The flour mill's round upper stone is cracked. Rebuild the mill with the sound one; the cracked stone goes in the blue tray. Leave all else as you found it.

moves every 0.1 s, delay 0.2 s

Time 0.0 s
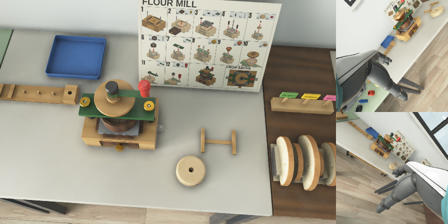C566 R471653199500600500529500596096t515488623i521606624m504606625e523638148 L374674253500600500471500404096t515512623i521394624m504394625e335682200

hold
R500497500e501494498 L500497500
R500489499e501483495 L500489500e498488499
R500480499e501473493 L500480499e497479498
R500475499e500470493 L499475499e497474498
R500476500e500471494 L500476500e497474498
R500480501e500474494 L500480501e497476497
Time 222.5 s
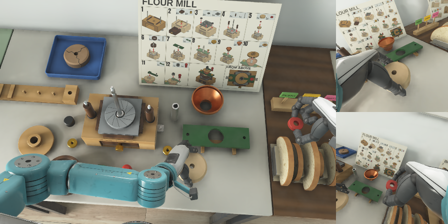C566 R576667317453588502507501600018t517523606i517568608m507545565e602614220 L519717303542591495489500401086t515504625i524402627m506404625e422674285

L497493502
L493486505
L487476510e488491513
L482468513500499499500e484488516
L478461516e481485518
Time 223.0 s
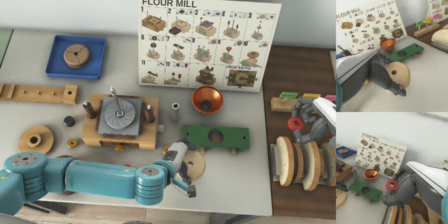C566 R576667316453588502507501600018t517523606i517568608m507545565e602614220 L516712305542591495489500401085t515504625i524402627m506404625e420672288

L476457517e480483518
L475455518e480482517
L474455518500499500500t501476502e480481516
L474455518e481480516
L475455519499499500500e482478515
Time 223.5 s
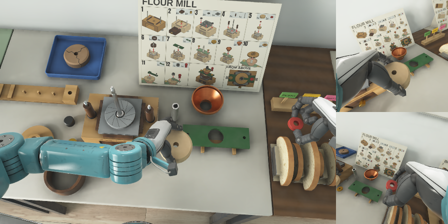C566 R576667317453588502507501600018t517523606i517568608m507545565e602614220 L504690314543590496490500400085t515503625i524402627m506404625e409664296

L475455519e483477513
L475455519500499500500e483477512
L475455518e483477511
L475455519500499500500e483476510
L472458521e480477508
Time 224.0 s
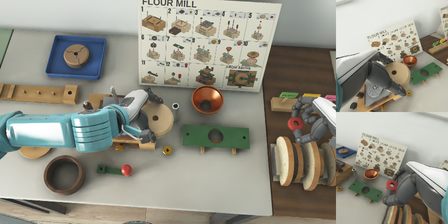C566 R576667316453588502507501600018t517523606i517568608m507545565e602614220 L490667323543590496492500400085t515503625i524402627m506404625e399653303

L468464523500499499500e475480505
L463476526
L460488528500499500500
L465502525
L474512519t502477502i499510502
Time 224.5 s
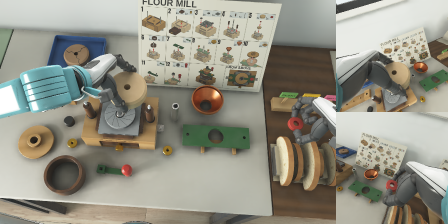C566 R576667317453588502507501600018t517523606i517568608m507545565e602614220 L472652336544590497493499400085t515503625i524402627m506404625e385644303

L486516511
L495515504
L500509500
L500503499
hold
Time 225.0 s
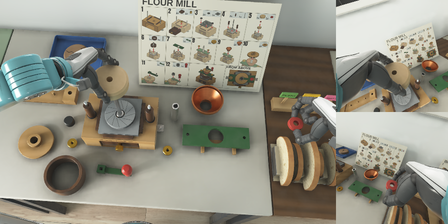C566 R576667317453588502507501600018t517523606i517568608m507545565e602614220 L465659341544590497493499400085t515504625i523402627m506404625e379648299

hold
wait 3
L499503501501500497500
L499507501501499495500
L499509500501499496500
L500508500501500498500
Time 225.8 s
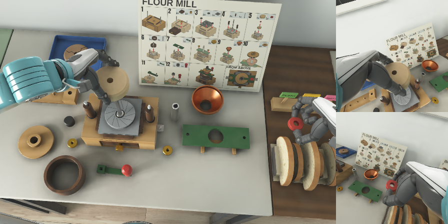C566 R576667317453588502507501600018t517523606i517568608m507545565e602614220 L465660341546589497494500400085t515504625i523402627m506404625e377650298

L500505500
L500501500
hold
hold
L500507500
L500514500
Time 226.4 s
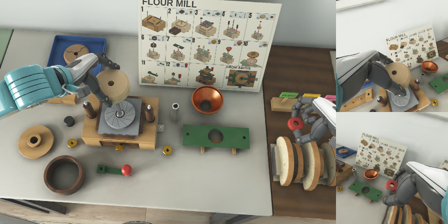C566 R576667317453588502507501600018t517523606i517568608m507545565e602614220 L465663341548587498494501400085t515504625i523402627m506404625e376652296

L499517499
L499515499
L500509500
hold
hold
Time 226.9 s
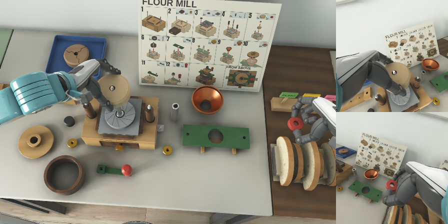C566 R576667317453588502507501600018t517523606i517568608m507545565e602614220 L465671341548587498494501400085t515504625i523402627m506404625e376656294

hold
hold
L500505499e498500498
L500512500e497503496
L499521500e497508493
L500527500e497512491
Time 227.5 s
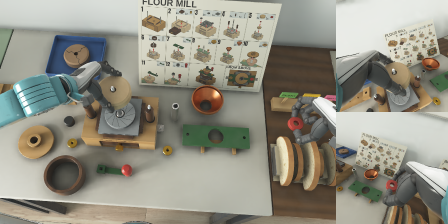C566 R576667317453588502507501600018t517523606i517568608m507545565e602614220 L465673341548587499494502400085t515504625i523402627m506404625e375656293

L500531500t501478502i499510502m500515500e498513490
L500532500e499513490
L500533499e499513490
L500532500e500512490
L500528500e501511491
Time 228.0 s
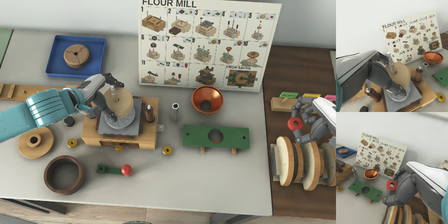C566 R576667317453588502507501600018t517523606i517568608m507545565e602614220 L465690341548588498494501400085t515504625i523403627m506405626e374663288

L500522500e501508493
L500516499
L500511499
L500505500
L500501500
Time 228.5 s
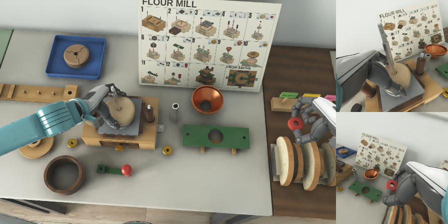C566 R576667317453588502507501600018t517523606i517568608m507545565e602614220 L466701341548587499494502400085t515504625i523403627m506405626e375667284

hold
hold
R493499502 L500502500t500489502i499504501m501507500
R484498504 Lt499500500i500499500m500501500
R471497507 Lt500501500m500499500
R461497510 L501500500t500501500i500499500m500498500
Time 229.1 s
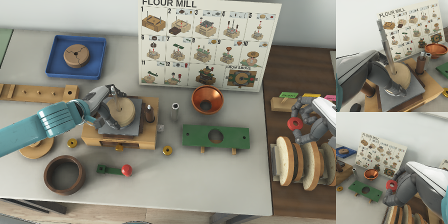C566 R574666317453588502507501600018t517523606i517568608m507545565e602614221 L465701341549587499494502400086t516505625i523403627m506405626e375667284

R453496512 L501493500i500499500m500498500
R448495513t500502499 L499485499t500501500m500497500
R446495513t500503499i501495499m500500499 L494476494500501500500t500502499m500496500
R446494513t500504498 L487471487500502500500m500497500
R446494513t500504498i501493498m500500498 L476475477500504500500t500502500i500497499m500494500
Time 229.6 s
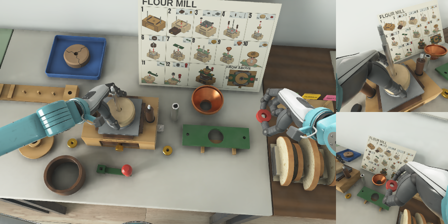C566 R551665322454589502507501600018t517523606i517568608m507545565e602621232 L465697341548587498494501400091t515508624i523402627m506401626e374666285

R445494513t500505498i501492497 L467484467500505500500t500502499i500494498m500494499e459483482
R445495513500499501500e486521548 L462490462500506501500i501494498
R446495513e481518550 L461492461500507501500t500502499i501493498
R446495513e476516551 L461496461499510501500t500502500
R446496513t499503498i501494498 L462503461499514501500
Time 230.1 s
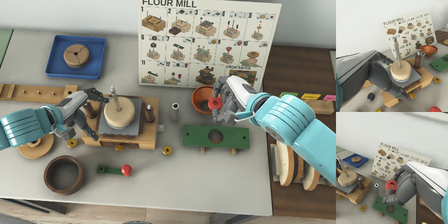C566 R523662328453588502507501600017t517524607i517568608m507545563e596633256 L451687326547588496486502401096t515511623i523400626m506394625e354656275

R446495513t499502498i501495498 L465516464500521501500
R446495513i501494498 L469528468500527502500
R447495513i501495498 L474536475500530502500
R448496513t499500499i501496498 L479538482500530502500
R448496513m500500501e457500535 L484535486501527502500
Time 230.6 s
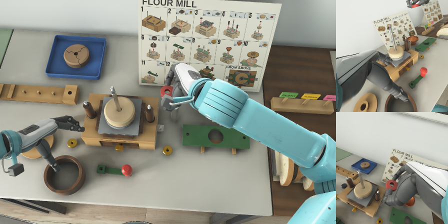C566 R494659335453588502506502600018t517524606i517568608m507545563e577639281 L433695306540589480453501412096t515512623i524395624m506394625e338641259

R448496512t500501499i501495498e455496532 L487529488501523501500
R454501511t500503499e460499524 L491522491501517501500
R463509508t500504499i501494499e468504515 L494515494500511501500
R479515505i501494498m500500499 L497508496500506501500
R493517502
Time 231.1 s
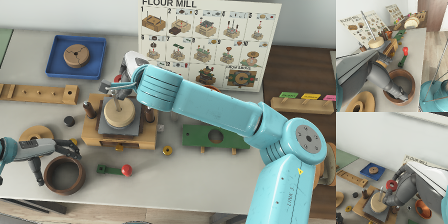C566 R468659340453588501506502600018t517523606i518568608m507545564e555639295 L426710299527590467422501437096t515512623i524395624m506394625e339643260

R500512500t499501499i500496499
Rm500500501
hold
Rm500500502
hold
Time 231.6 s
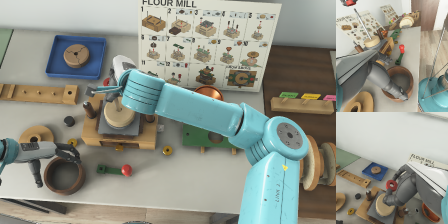C566 R465664341453588502506501600018t517523607i517568608m507545563e554642295 L425711298526591466420500440096t515512623i524395624m506394625e339643260

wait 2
R500505500
R499509500500499499500
R499511500
R500509500
R500506500
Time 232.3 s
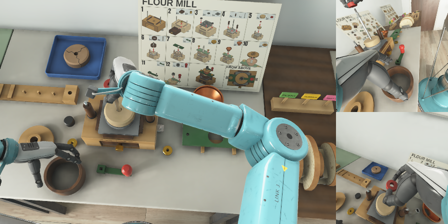C566 R464666341453588502506501600018t517523607i517568608m507545565e554643294 L425711298526591466420500440096t515512623i524395624m506394625e339643260

hold
hold
hold
R500507500
R500515500
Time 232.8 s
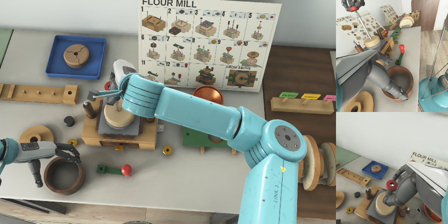C566 R464669341453589501506501600018t517523607i517568608m507545565e554644294 L425711298526591466420500440096t515512623i524395624m506394625e339643260

R501518500
R501516500
R500510500
hold
hold
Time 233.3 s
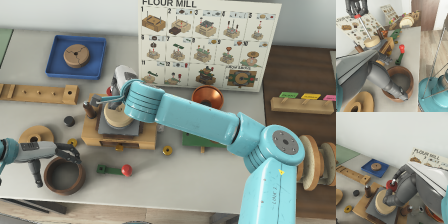C566 R465676341453588501505501600018t517523607i517568608m507545565e554648292 L425711298526591466420500440096t515512623i524395624m506394625e339643260

hold
R500506500
R500514500
R500523500e501509495
R500529500e501512494
R500533500e500515492
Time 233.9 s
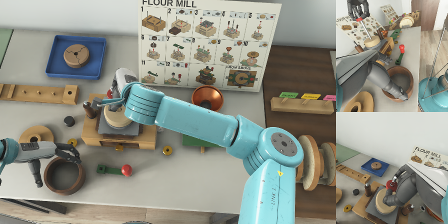C566 R465680341454589501505501600018t517523607i517568608m507545565e554651291 L425711298526591466420500440096t515512623i524395624m506394625e339643260

R500533500e499515492
R500530499e499513493
R500526499e499512494
R500519500e499509495
R500513500e499506496
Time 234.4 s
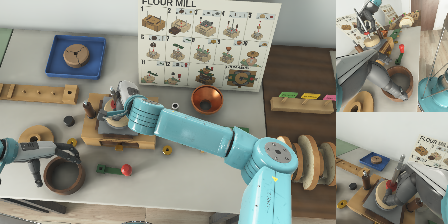C566 R465696341453588501505501600018t516523606i517568608m507545565e554658287 L425711298526591466420500440096t515512623i524395624m506394625e339643260

R500506500e499503498
Re500501499
hold
hold
Lt500501500i500498499
Lt500506497i499492496m500496498
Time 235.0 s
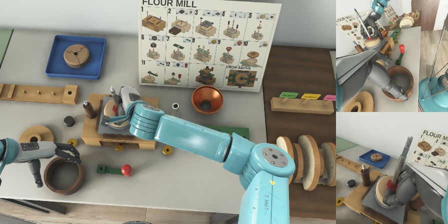C566 R465700341453588501505501600018t516523606i517568608m507545565e553659286 L425711298526591466420500440096t515513623i524394624m506394625e339643260

Lt499514493i498482490m499487493
Lt500519487i498479486m499483488
Lt502518486i498480485m498483487
Li499490490m499487489
Lt499505495i500494494
hold
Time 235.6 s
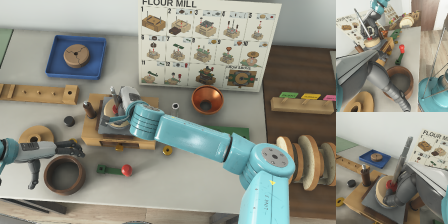C566 R465700341453588501506501600018t516523606i517568608m507545565e553659286 L425711298526591466420500440096t517535608i521372610m504373611e339643260

hold
Rt500501500i500498499 Lt500495504i500507505m500506505
Rt500501500i500499500 Lm500510509
Rt500499500i500501500 Lt500496504i500507505m500504504
Rt500498500i500502500 Lt500497503i500505504m500505504
Rt500497500i500502500
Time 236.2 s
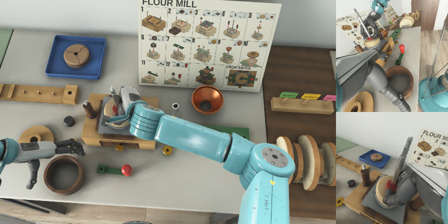C566 R465700341453588501506501600018t517523607i517568608m507545565e553659286 L425711298526591466420500440096t515532610i521376612m504376614e339643260

Rt500496500i500503500 Lt500497502
Rt499493501i499509499m500499503 Lt500497502
Rt499496500i499510499m500499506 Lt500497502
Ri499509499m500500506 Lt500501499i500501501m500501500
Rm500500506 Lt500497501i500505502m500503501
